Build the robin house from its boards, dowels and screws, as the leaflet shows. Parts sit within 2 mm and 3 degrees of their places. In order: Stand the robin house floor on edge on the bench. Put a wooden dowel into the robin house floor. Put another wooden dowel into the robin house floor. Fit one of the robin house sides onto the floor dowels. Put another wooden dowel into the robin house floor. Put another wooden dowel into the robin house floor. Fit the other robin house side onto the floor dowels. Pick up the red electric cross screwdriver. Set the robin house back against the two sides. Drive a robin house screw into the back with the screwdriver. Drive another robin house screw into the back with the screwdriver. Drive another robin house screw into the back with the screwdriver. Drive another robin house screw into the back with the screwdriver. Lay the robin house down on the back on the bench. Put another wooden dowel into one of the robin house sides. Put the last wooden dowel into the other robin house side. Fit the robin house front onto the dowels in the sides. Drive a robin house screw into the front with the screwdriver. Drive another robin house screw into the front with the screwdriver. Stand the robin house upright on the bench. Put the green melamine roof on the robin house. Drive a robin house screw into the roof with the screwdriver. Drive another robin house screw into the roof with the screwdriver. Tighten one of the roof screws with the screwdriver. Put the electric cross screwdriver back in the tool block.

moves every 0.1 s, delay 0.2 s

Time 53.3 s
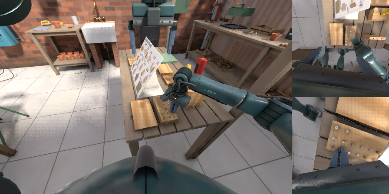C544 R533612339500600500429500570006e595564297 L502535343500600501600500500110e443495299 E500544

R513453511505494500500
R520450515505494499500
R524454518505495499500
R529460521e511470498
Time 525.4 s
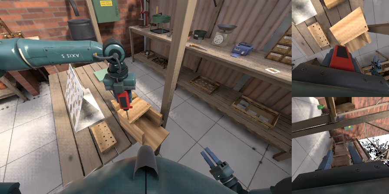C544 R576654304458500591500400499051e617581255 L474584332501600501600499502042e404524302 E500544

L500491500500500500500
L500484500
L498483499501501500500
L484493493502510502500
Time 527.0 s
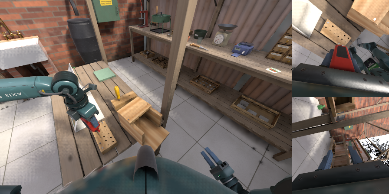C544 R576653304458500591500400500051e617580254 L437603314500600501587501451042e374534274 E500544

hold
hold
hold
hold
L500500499
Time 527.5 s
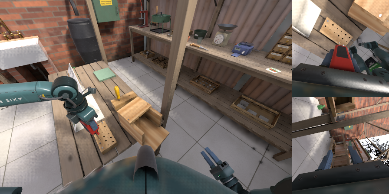C544 R576653304458500591500400500051e617580254 L436606314500600500587500450042e373535274 E500544

L498502497
L497504495
L497504495
L498503497
L498502498
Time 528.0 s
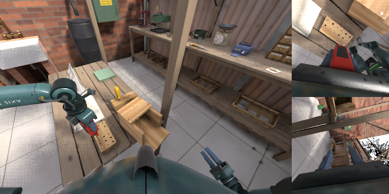C544 R576653304458500591500400500051e617580254 L435607313500600501587500450042e373536273 E500544

L499501499
hold
hold
hold
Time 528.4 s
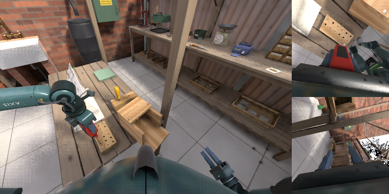C544 R576653304458500591500400500051e617580254 L434608312500600500587500450042e372537272 E500544

L500501500
L500503499
L500505499
L500505500
L500504500
L500503500
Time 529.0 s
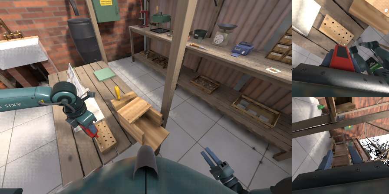C544 R576653304458500591500400500051e617580254 L434609312500600500587500450042e372537272 E500544

hold
L499502500
L500500500
hold
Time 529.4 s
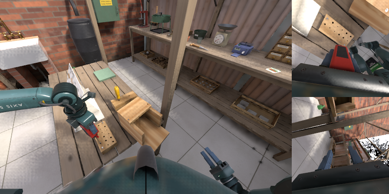C544 R576653304458500591500400500051e617580254 L434610312500600500587500450042e372537272 E500544

hold
L500501500
hold
hold
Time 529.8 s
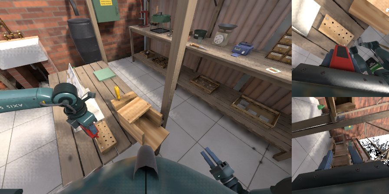C544 R576653304458500591500400500051e617580254 L434610312500600500587500450042e372537272 E500544

L500499499
L500497499
L500495500
L500494501
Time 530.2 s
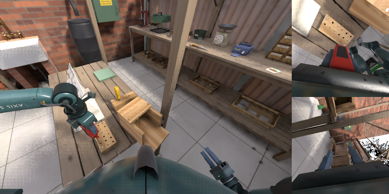C544 R576653304458500591500400500051e617580254 L434610312500600500587500450042e372537272 E500544

L500493500
L500491500
L500488500
L500487500
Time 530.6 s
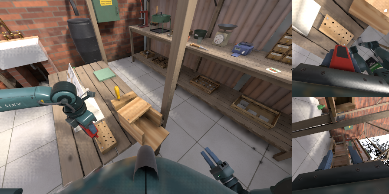C544 R576653304458500591500400500051e617580254 L434609312500600500587500450042e372537272 E500544

L501487500
L500485501
L500483501
L500483500
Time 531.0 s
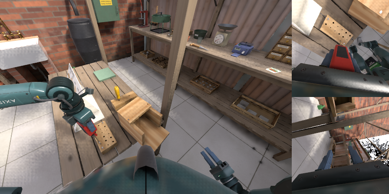C544 R576653304458500591500400500051e617580254 L434604312500600500587500450042e372536271 E500544

L500484500
L503483499
L517471495
L532458492e514477520
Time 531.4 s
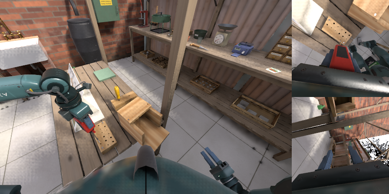C544 R576653304458500591500400500051e617580254 L434597312500600501587500450042e371534270 E500544

L540458496
L540466504
L541474515
L541478524
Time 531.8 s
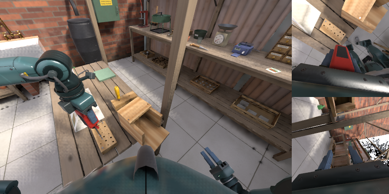C544 R576654304458500591500400500051e617581254 L445583310500600501587501450042e377526278 E500544

L542480529
L541481530e540486528
L542481531e543486526
L542482532e544489523
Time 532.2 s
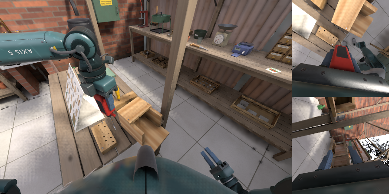C544 R576654304458500591500400500051e617581254 L463573318500600500587500450042e391520292 E500544

L541483534e545492520
L539485537e546494517
L534490540e545497514
L530496542e544502512
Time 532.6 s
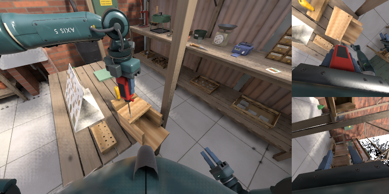C544 R576654304458500591500400500051e617581254 L481566331500600500587500450042e411515303 E500544

L527500545e547506511
L524503545e547508508
L519507538
L513509529
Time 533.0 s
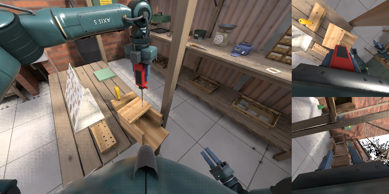C544 R576654304458500591500400500051e617581254 L494563348500600499587499450042e430516308 E500544

L506509517
L502507508
L500504503
hold
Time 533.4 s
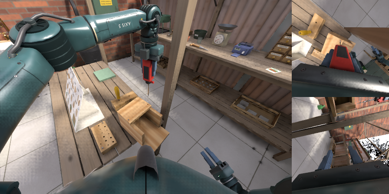C544 R576654304458500591500400500051e617581254 L501567360500600499587499450042e445520310 E500544

hold
hold
L499499500
hold
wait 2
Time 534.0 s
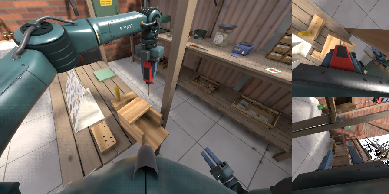C544 R576654304458500591500400500051e617581254 L501568361500600500587500450042e445520310 E500544

L499500498
L498502496
L498505494
L498507493
L499506494
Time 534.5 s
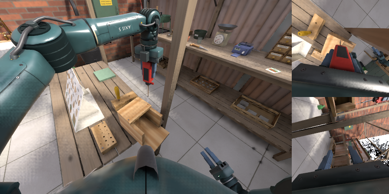C544 R576654304458500591500400500051e617581254 L501569360500600500587500450042e444521310 E500544

L500503497
L500501499
hold
hold
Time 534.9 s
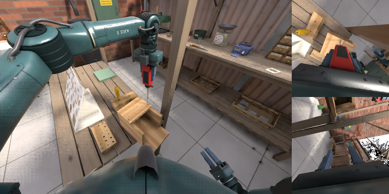C544 R576654304458500591500400500051e617581254 L500571358500600500587500450042e442521310 E500544

hold
L500500499
L501502499
L501505499
L500507499
L500508500
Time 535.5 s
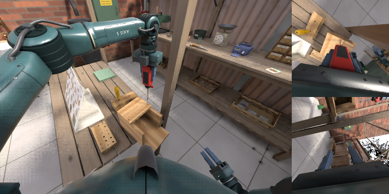C544 R576654304458500591500400500051e617581254 L500572358500600500587500450042e441522310 E500544

L500509500
L500508500
L500507500
L499506500
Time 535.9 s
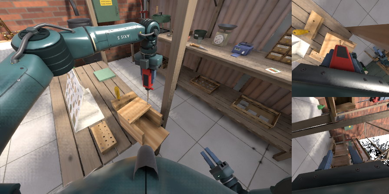C544 R576654304458500591500400500051e617581254 L500576358500600500587500450042e441524311 E500544

L500505499
L500504499
L500505500
hold
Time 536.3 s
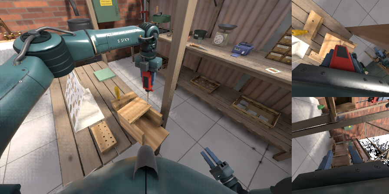C544 R576654304458500591500400500051e617581254 L500578358501600500587500450042e441525311 E500544

hold
hold
L500507499
L500512499
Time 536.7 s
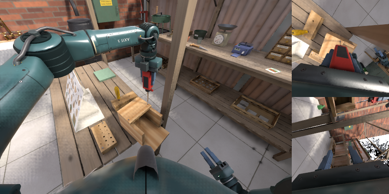C544 R576654304458500591500400500051e617581254 L500578358501600501587500450042e441525311 E500544

L500517499
hold
L500518500
hold
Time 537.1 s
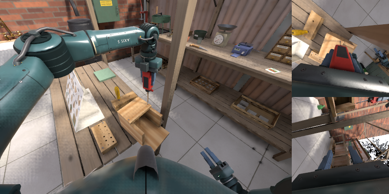C544 R576654304458500591500400499051e617581255 L501578359501600501587500451042e441525312 E500544

hold
hold
hold
L500517500
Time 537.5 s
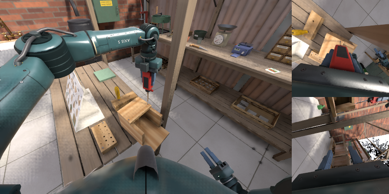C544 R576654304458500591500400499051e617581255 L500579359500600501587500451042e441525312 E500544

L500517500
L500517499
L500517499
hold
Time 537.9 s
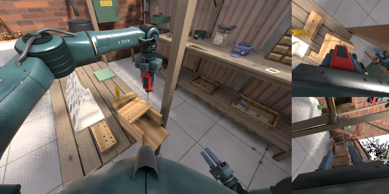C544 R576654304458500591500400499051e617581255 L500579359500600501587500451042e441525312 E500544

L500517500
L500517500
hold
L500517499
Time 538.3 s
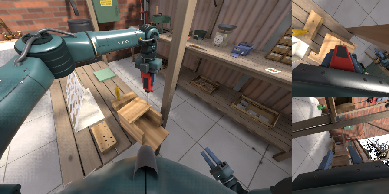C544 R576654304458500591500400499051e617581255 L500579359501600501587500451042e441526312 E500544

L500517499
L500517499
L500517500
L500517500
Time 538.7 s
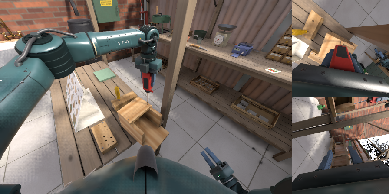C544 R576654304458500591500400499051e617581255 L500580359501600502587500451042e440526312 E500544

L500518500
hold
hold
L500517499
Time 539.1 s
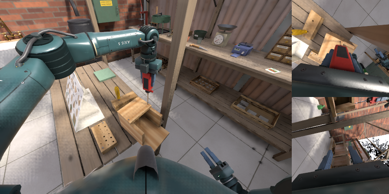C544 R576654304458500591500400499051e617581255 L500580359501600501587500451042e441526312 E500544

L500517499
L500518499
hold
hold
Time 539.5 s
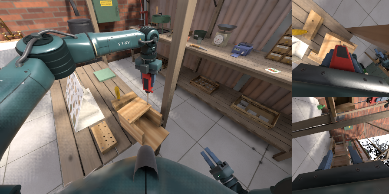C544 R576654304458500591500400499051e617581255 L500581359501600501587500451042e440526312 E500544

hold
L500518500
hold
hold
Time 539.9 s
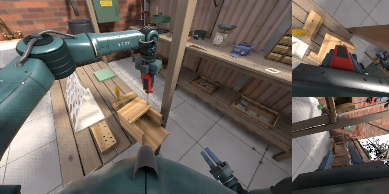C544 R576654304458500591500400499051e617581255 L500581359501600501587500451042e440526312 E500544

L500518499
hold
hold
hold
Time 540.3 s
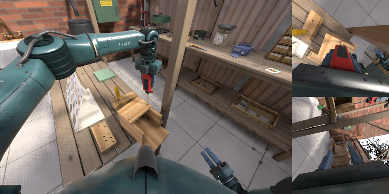C544 R576654304458500591500400499051e617581255 L500581359501600501587500452042e441526312 E500544

L500518499
hold
L500518499
hold
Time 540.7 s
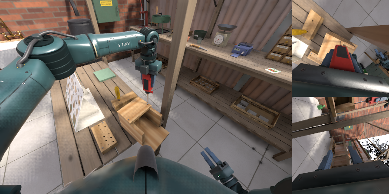C544 R576654304458500591500400499051e617581255 L500582359501600501588500452042e440527312 E500544

L500518500
hold
L500518499
L500518499
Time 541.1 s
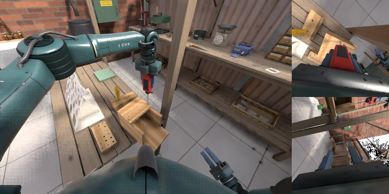C544 R576654304458500591500400499051e617581255 L500582359501600501588500452042e440527312 E500544

hold
hold
L500518499
hold
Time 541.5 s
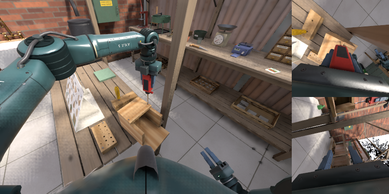C544 R576654304458500591500400499051e617581255 L500582359501600501588500452042e440527312 E500544

L500518499
hold
L500518500
hold
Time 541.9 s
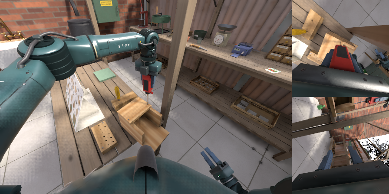C544 R576654304458500591500400499051e617581255 L500583359501600501588500452042e440527312 E500544

L500518499
L500518499
hold
hold
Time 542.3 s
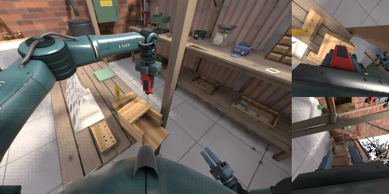C544 R576654304458500591500400499051e617581255 L500583359501600501588500452042e440527312 E500544

L500518499
hold
L500518499
hold
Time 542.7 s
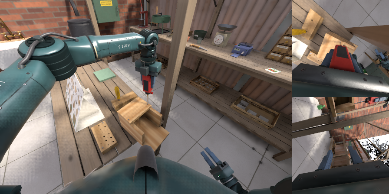C544 R576654304458500591500400499051e617581255 L500583359501600501588500452042e440527312 E500544

hold
hold
L500518499
hold
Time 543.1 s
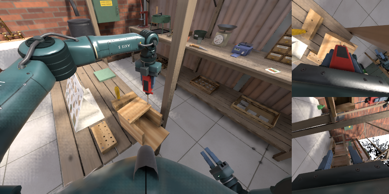C544 R576654304458500591500400499051e617581255 L500583359501600501588500452042e440527312 E500544

L500518499
hold
L500518499
hold
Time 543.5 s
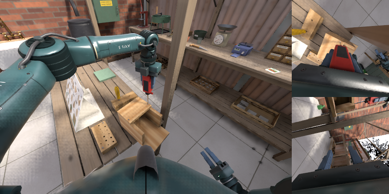C544 R576654304458500591500400499051e617581255 L500584359501600501588500452042e440528312 E500544

hold
L500511499499502500500
L500504499500501500500
L500499499
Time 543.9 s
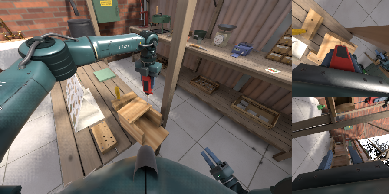C544 R576654304458500591500400499051e617581255 L500584359501600501588500453042e440528312 E500544

L501493499
L501484500500500500500
L497478498
L482481489499503501500
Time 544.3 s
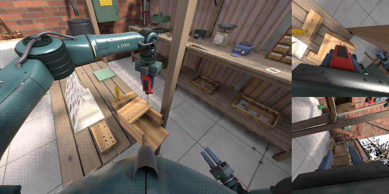C544 R576654304458500591500400500051e617581254 L500582358501600501588500452042e439527311 E500544

L464487479498506503500
L453494473498507504500
L450499470498506504500
L450502470498505504500
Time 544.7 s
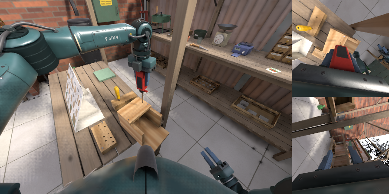C544 R576654304458500591500400500051e617581254 L491575352498600500585502448042e431523310 E500544

L451502470498503504500
L450501470499502504500e453496478
L449502470499500503500e453497474
L450502470499499502500
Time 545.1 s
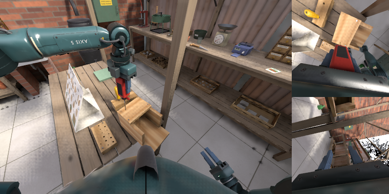C544 R576654304458500591500400500051e617581254 L470576340493600499581505442042e410521304 E500544

L450502470499497502500
L450502470500495502500
L449502469500494501500
L451502470500492500500
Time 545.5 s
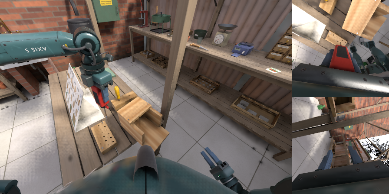C544 R576653304458500591500400500051e617580254 L449577328490599499583508444042e391521292 E500544

L452502471500489500500e465509453
L452501471500487499500e469510449
L452501471500485498500
L451502470501482497500
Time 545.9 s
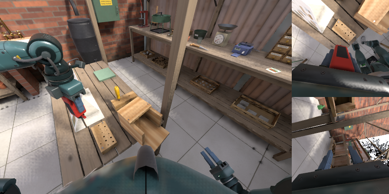C544 R576653304458500591500400500051e617580254 L428578316490599498589508456042e374525274 E500544

L453502471502480497500
L457502474502479496500
L463501478502481496500
L472501484501485497500
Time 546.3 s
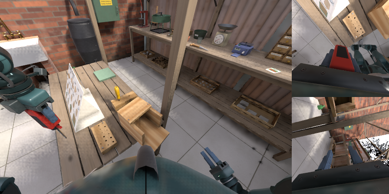C544 R576654304458500591500400500051e617581254 L408579303496600499598504481042e364534248 E500544

L482500489501490498500
L492499495
L497499499
hold
